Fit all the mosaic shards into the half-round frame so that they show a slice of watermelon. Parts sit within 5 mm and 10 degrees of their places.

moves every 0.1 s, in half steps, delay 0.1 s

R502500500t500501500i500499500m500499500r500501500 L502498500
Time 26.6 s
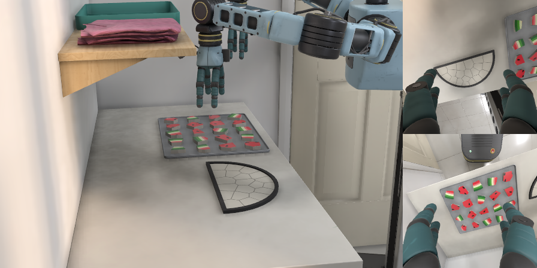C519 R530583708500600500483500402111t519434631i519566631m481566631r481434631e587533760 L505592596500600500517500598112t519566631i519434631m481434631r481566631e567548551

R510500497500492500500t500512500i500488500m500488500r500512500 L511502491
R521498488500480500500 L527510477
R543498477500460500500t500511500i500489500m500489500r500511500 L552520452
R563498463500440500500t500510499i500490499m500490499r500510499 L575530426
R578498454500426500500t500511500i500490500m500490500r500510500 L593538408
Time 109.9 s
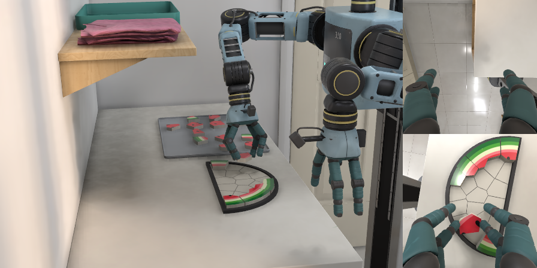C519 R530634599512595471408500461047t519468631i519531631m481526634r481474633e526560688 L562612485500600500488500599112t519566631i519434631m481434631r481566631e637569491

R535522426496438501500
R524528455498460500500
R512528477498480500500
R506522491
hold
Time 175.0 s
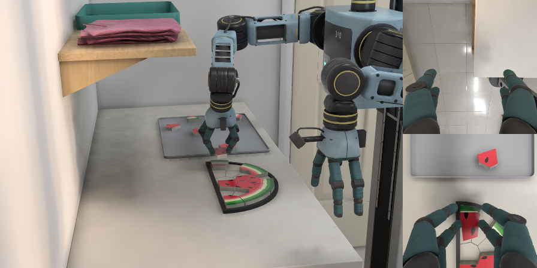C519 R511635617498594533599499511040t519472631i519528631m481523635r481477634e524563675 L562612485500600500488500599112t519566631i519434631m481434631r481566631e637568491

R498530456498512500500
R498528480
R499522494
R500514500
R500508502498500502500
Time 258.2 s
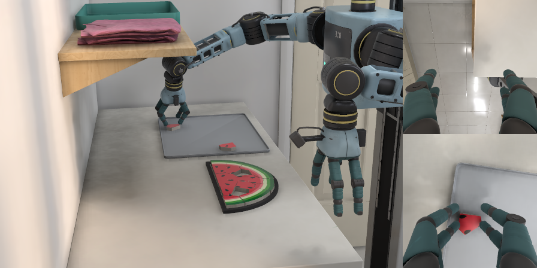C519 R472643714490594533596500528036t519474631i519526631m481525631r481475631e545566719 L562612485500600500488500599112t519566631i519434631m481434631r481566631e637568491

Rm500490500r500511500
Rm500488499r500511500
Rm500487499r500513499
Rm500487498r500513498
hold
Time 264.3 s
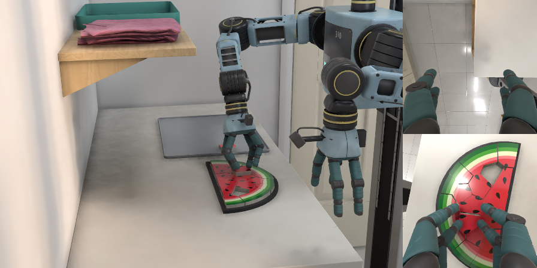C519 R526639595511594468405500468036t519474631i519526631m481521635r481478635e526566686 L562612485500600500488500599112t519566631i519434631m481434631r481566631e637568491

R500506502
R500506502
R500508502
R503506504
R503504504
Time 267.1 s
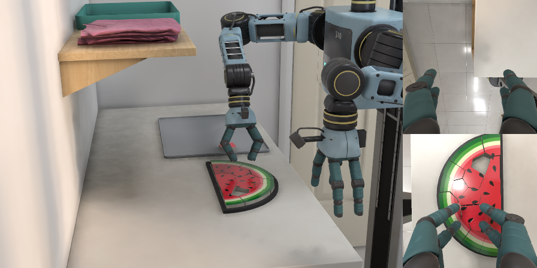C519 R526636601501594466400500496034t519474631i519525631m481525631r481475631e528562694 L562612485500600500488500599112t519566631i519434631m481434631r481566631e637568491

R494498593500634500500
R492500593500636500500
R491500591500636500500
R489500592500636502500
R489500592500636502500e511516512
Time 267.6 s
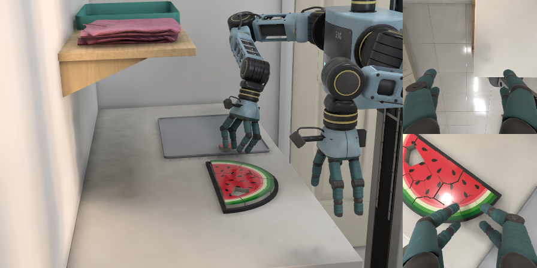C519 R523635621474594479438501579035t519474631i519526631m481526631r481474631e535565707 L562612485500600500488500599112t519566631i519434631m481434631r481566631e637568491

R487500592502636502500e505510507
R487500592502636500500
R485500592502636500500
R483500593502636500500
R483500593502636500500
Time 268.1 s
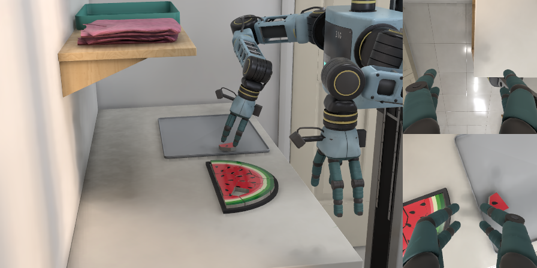C519 R520635642468594512540501592035t519474631i519526631m481526631r481474631e538568711 L562612485500600500488500599112t519566631i519434631m481434631r481566631e637568491

R484502587502626500500
R488504574502606500500
R493508556502580500500
R495512538502554500500
R498516523502530500500
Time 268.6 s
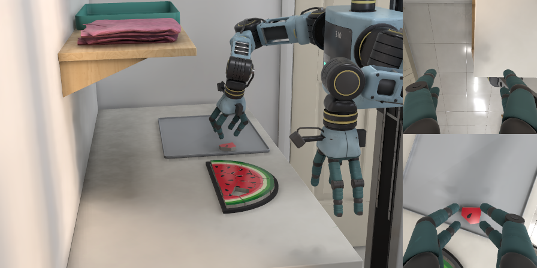C519 R517636658487594531593501537035t519474631i519526631m481526631r481474631e541571714 L562612485500600500488500599112t519566631i519434631m481434631r481566631e637568491

R500516510502514500500
R501512504
hold
hold
hold
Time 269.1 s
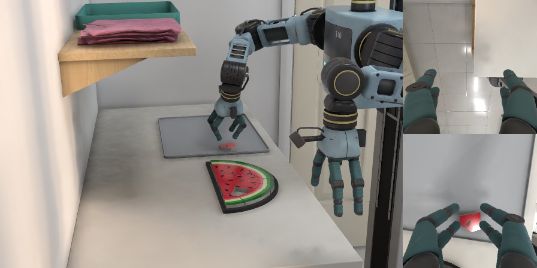C519 R517639660490594533596500528035t519474631i519526631m481526631r481474631e541572714 L562612485500600500488500599112t519566631i519434631m481434631r481566631e637568491

hold
R502508502
R502516502498500498500
R502520502
R502520502
R500514502
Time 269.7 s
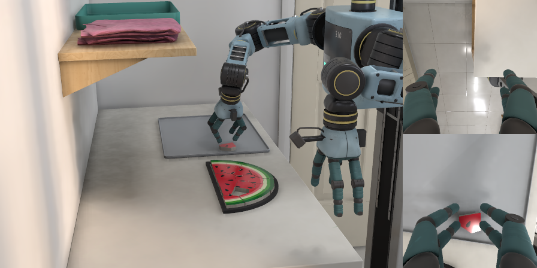C519 R517641660491594532596500528035t519474631i519526631m481526631r481474631e542573714 L562612485500600500488500599112t519566631i519434631m481434631r481566631e637568491

R500508502
hold
hold
hold
Rm500490501r500510501
Rm500491501r500509501
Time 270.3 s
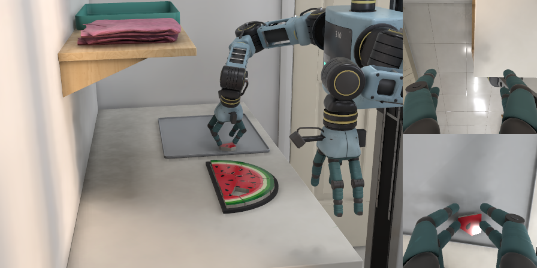C519 R517643660491594532596500528035t519474631i519526631m481525631r481475631e542573714 L562612485500600500488500599112t519566631i519434631m481434631r481566631e637568491

Rm500490501r500510501
Rm500489500r500511500
Rm500488499r500512499
Rm500486498r500514498
hold
hold
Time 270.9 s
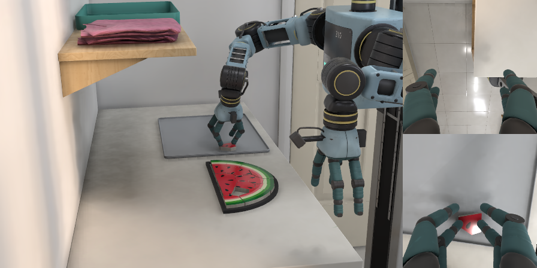C519 R517642660491594532596500528035t519474631i519526631m481522635r481479635e542573714 L562612485500600500488500599112t519566631i519434631m481434631r481566631e637568491

hold
R502484502e496484501
R502466498e496482503
R500454480500494500500e486480489
R501456453500486500500
R504468414500476500500
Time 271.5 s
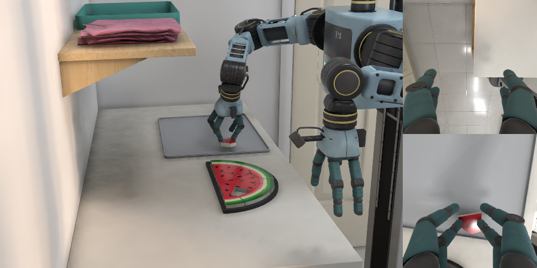C519 R517637658490594532596500529035t519474631i519526631m481521635r481479635e541571714 L562612485500600500488500599112t519566631i519434631m481434631r481566631e637568491

R503480381500466500500
R506490360500462500500
R506496352500458502500
R506498350498458502500
R506500350498456502500
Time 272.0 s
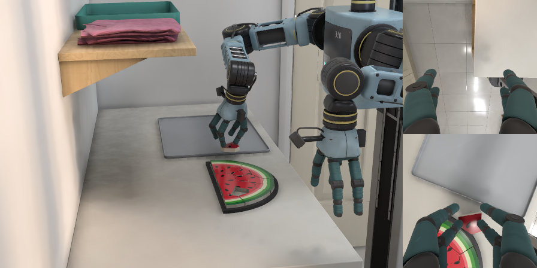C519 R517634632483594530585499552035t519474631i519526631m481521635r481479635e530572695 L562612485500600500488500599112t519566631i519434631m481434631r481566631e637568491

R506500350498458500500
R506498350498456500500
R506498350498456500500
R506498350496456501500
R506500350496458501500
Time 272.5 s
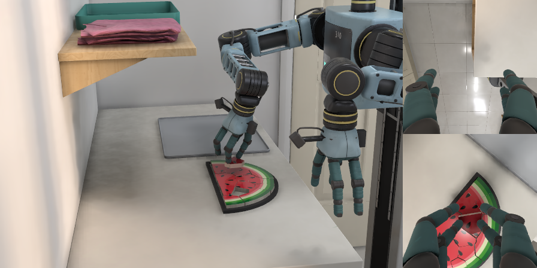C519 R518634600475594523566499575035t519474631i519526631m481521635r481479635e525573666 L562612485500600500488500599112t519566631i519434631m481434631r481566631e637568491

R504500355496458503500
R504502373498462502500
R503504398496470503500
R503510430496478501500
R502514457496486501500
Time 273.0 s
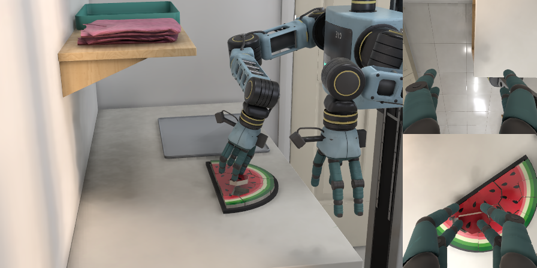C519 R518635572469594515543499590035t519474631i519526631m481521635r481479635e532572639 L562612485500600500488500599112t519566631i519434631m481434631r481566631e637568491

R500516480
R501514494
R500510500
R500506502
hold
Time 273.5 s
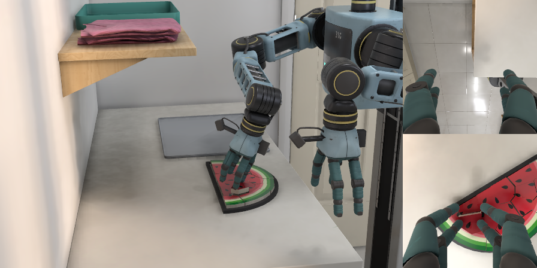C519 R518638569469594513540500592035t519474631i519526631m481521635r481479635e533573637 L562612485500600500488500599112t519566631i519434631m481434631r481566631e637568491

hold
hold
R501500504497500496500
R499502504494500491500
R499504504494500491500
hold
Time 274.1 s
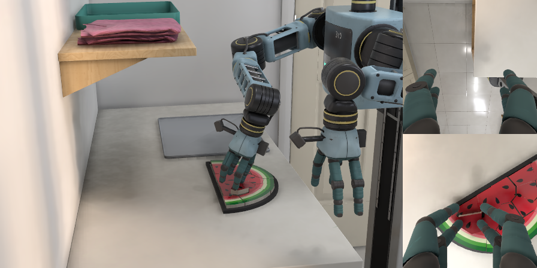C519 R518638569470595512540501592035t519474631i519526631m481521635r481479635e533574638 L562612485500600500488500599112t519566631i519434631m481434631r481566631e637568491

hold
hold
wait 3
R503500504498500498500
hold
R503500504495500497500
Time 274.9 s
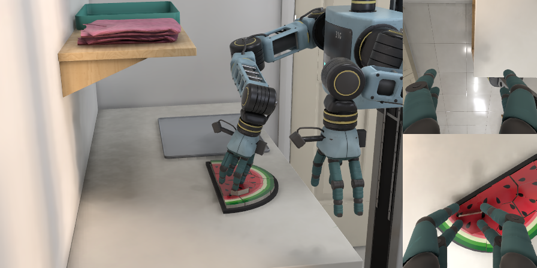C519 R518639569473596510540502592035t519474631i519526631m481521635r481479635e532574639 L562612485500600500488500599112t519566631i519434631m481434631r481566631e637568491

R501502504
R501504504
R500504502
R502504502
R502506502
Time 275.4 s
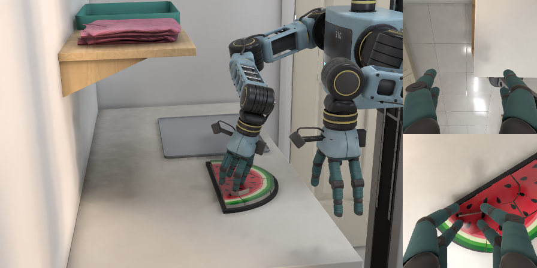C519 R518640569474596508540503592035t519474631i519526631m481521635r481479635e532575641 L562612485500600500488500599112t519566631i519434631m481434631r481566631e637568491

R502508502
R502508502
R502508502
R502498500
hold
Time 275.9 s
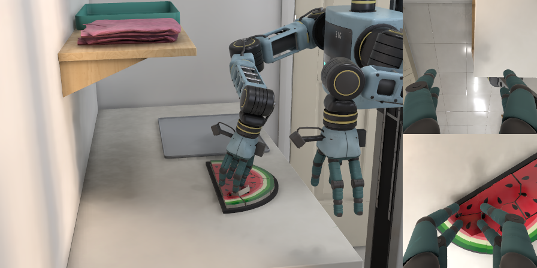C519 R518641569474596508540503592035t519474631i519526631m481522635r481479635e532575641 L562612485500600500488500599112t519566631i519434631m481434631r481566631e637568491

hold
hold
hold
hold
R500500502m500493499r500507499
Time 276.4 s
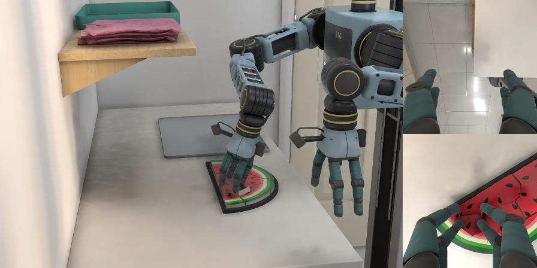C519 R518640569474596508540503592035t519474631i519526631m481522635r481479635e532575640 L562612485500600500488500599112t519566631i519434631m481434631r481566631e637568491

R500498502m500501500r500501500
Rt500498500i500502500m500502500r500498500
Rt500495500i500505500m500504499r500495499
Rt500496500i500504500m500505499r500494499
Rt500501500i500499500
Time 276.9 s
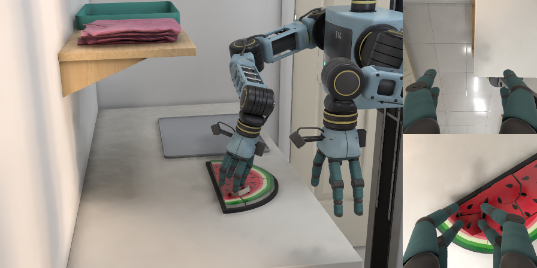C519 R518640569474596508540503592040t519471631i519528631m481524635r481478635e532575640 L562612485500600500488500599112t519566631i519434631m481434631r481566631e637568491

Rt500504500
Rm500506498r500493498
Rm500503497r500496498
Ri500499500m500500497r500499498
Rm500497498r500502498
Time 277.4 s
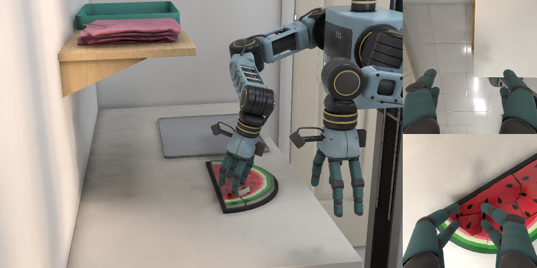C519 R518640569474596508540503592036t519474631i519527631m481530633r481471633e532575640 L562612485500600500488500599112t519566631i519434631m481434631r481566631e637568491

Rm500497499r500503499
Rr500502499
Rm500498500
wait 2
R500488502
R504478501498500502500
R518476499487502515500
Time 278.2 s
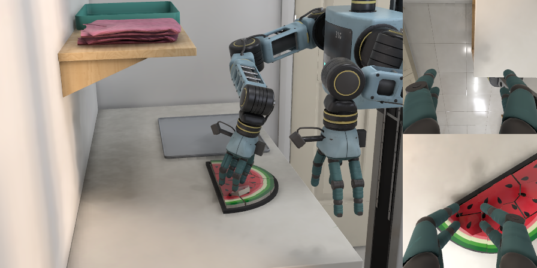C519 R518639569474596508540503592035t519475631i519526631m481526632r481474631e532574641 L562612485500600500488500599112t519566631i519434631m481434631r481566631e637568491

R536480497472502526500
R542486496466502527500
R538490497472500522500
R524506497482500514500
R512520500
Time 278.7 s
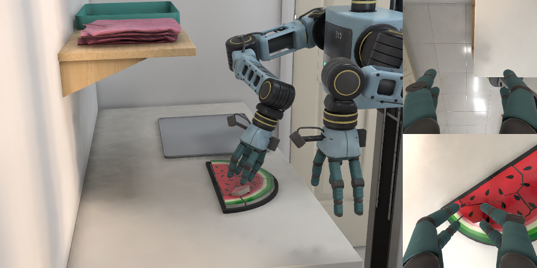C519 R524636568459591492538526589035t519475631i519526631m481526632r481474631e529574646 L562612485500600500488500599112t519566631i519434631m481434631r481566631e637568491

R502522500
R498514500
R494506501
R492500500
hold
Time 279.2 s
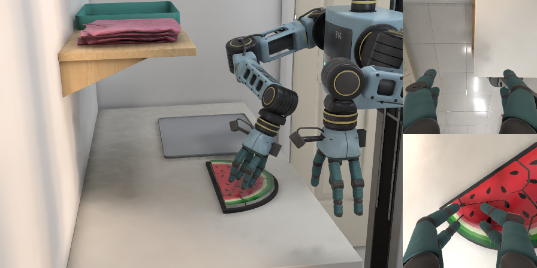C519 R523639567458590491538527588035t519475631i519526631m481526632r481474631e530575646 L562612485500600500488500599112t519566631i519434631m481434631r481566631e637568491

hold
hold
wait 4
R502476502t500488500i500511500m500512500r500489500
R501448506t500476500i500523500m500523500r500477500
R501414524502504500500t500466500i500534500m500534500r500466500
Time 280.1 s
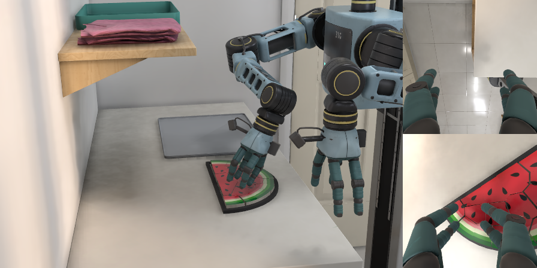C519 R523636567458590491538527588053t519464631i519534632m481534632r481466632e529574646 L562612485500600500488500599112t519566631i519434631m481434631r481566631e637568491

R497396549504508499500t500470500i500532500m500532499r500468500
R495410591506514497500t500481499i500522499r500478499
R493438624507518497500
R492468646507522497500
R492486656509524496500
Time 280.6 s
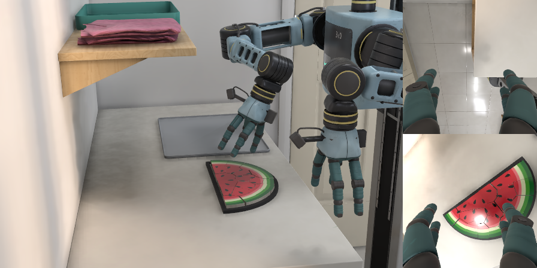C519 R522621582459591496545524586111t519435631i519565631m481565631r481434631e525567656 L562612485500600500488500599112t519566631i519434631m481434631r481566631e637568491

R492496658509526494500
R494498658511526494500
R494500658511526494500
R494500658509524494500
R492500660509524492500
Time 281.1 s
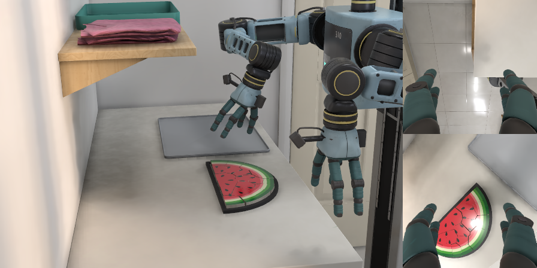C519 R520620618463592508561518577111t519434631i519566631m481566631r481434631e527565688 L562612485500600500488500599112t519566631i519434631m481434631r481566631e637568491

R492500660509524492500
R492500658509526492500
R492500658509526492500
R492500658509526492500
R492500660509524492500
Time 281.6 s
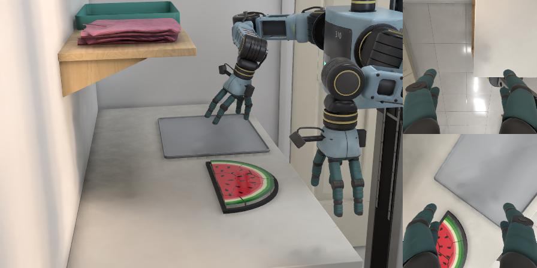C519 R518620647469594518573511567111t519434631i519566631m481566631r481434631e538564711 L562612485500600500488500599112t519566631i519434631m481434631r481566631e637568491

R492500660509524492500
R494500660507524493500
R494500658507526493500
R494500656507524493500
R494500638507522493500
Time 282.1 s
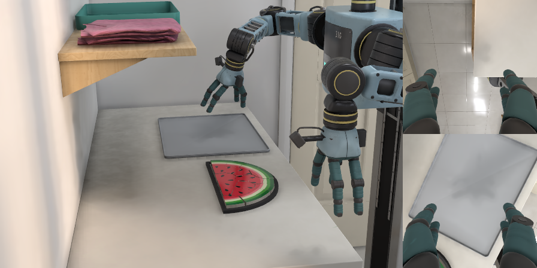C519 R516620683479594527585504552111t519434631i519566631m481566631r481434631e567561733 L562612485500600500488500599112t519566631i519434631m481434631r481566631e637568491

R495500613505518495500
R497500578504512497500
R499500549504508497500
R501500526
hold
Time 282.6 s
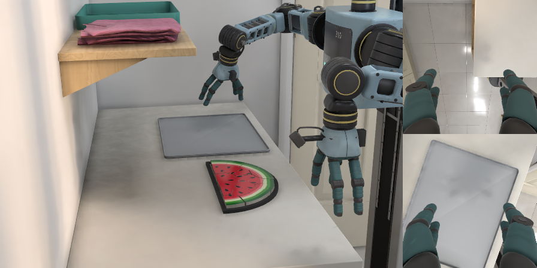C519 R515620699485594530589500545111t519434631i519566631m481566631r481434631e577560736 L562612485500600500488500599112t519566631i519434631m481434631r481566631e637568491

hold
hold
hold
R502500500
hold
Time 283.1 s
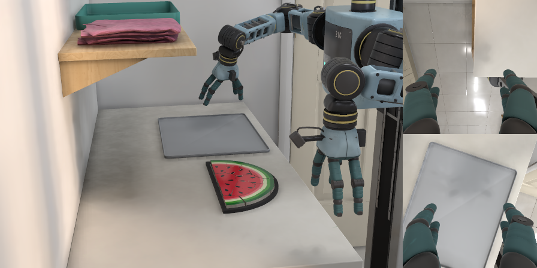C519 R515620700485594531590500545111t519434631i519566631m481566631r481434631e577560737 L562612485500600500488500599112t519566631i519434631m481434631r481566631e637568491

hold
hold
hold
hold
hold
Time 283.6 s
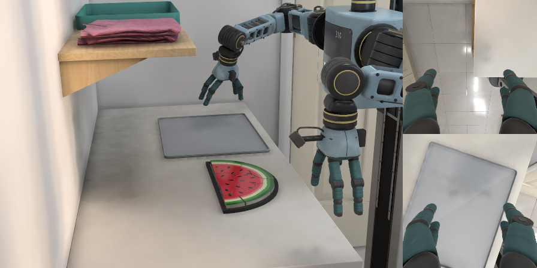C519 R515620700485594531590500545111t519434631i519566631m481566631r481434631e577560736 L562612485500600500488500599112t519566631i519434631m481434631r481566631e637568491

done
